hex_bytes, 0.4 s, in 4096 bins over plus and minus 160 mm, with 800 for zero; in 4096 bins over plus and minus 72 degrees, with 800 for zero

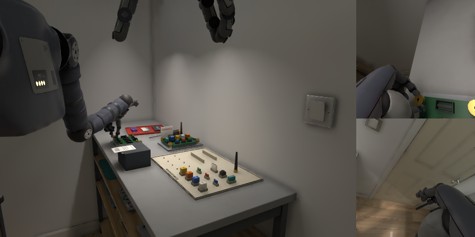R -9 -40 304, 0 100 0, 100 0 6, 96, tips 15 -12 123, 21 106 124, 4 106 125, -13 107 122, -28 104 102. L -346 369 1261, 0 100 0, 88 0 -48, 6, tips 15 -32 124, 16 -63 126, 6 -44 73, -10 -40 65, -21 -39 58. Base. Camera 414, 0 21 98, 100 0 0

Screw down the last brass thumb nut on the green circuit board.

8008008008008008000008008008008008008008008008008008008008008008008067FB8058027FF9F4FFF8017DE7F48018217F58017FF7DE8028017D28067FF7E4800800800
